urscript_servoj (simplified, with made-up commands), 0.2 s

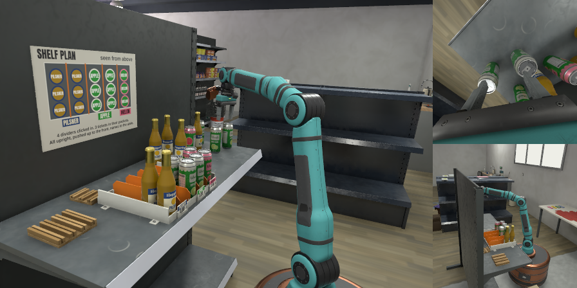R joints 39 10 75 1 92 -12, 607 -444 188, 5 -2 -100, 46 89 1, 76. Base. Camera 98 1011 460, 34 -90 -26, -93 -36 4
servoj([0.6892, 0.1752, 1.3005, 0.0209, 1.6139, -0.2107])
rq_move(78)
set_base([0.000, 0.000, 0.0000])

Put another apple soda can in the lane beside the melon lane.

servoj([0.7408, 0.2651, 1.1815, 0.0052, 1.6848, -0.1933])
rq_move(73)
